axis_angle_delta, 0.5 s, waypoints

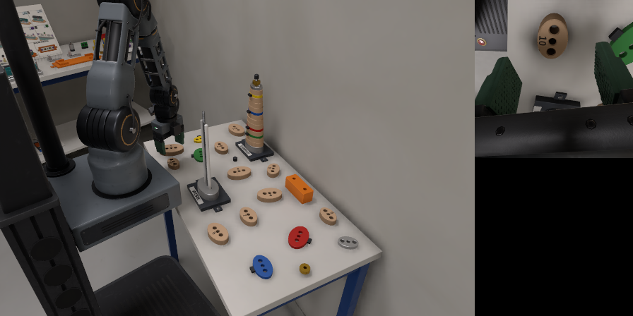R 296 172 85, 0 0 -100, 97 23 0, 75. Base. Camera -155 -781 723, 51 65 -56, 79 -62 0

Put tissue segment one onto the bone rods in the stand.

position: 1.6 4.5 1.0; rotation: 0.00 -0.01 1.00 22.1
base: 0.0 0.0 0.0
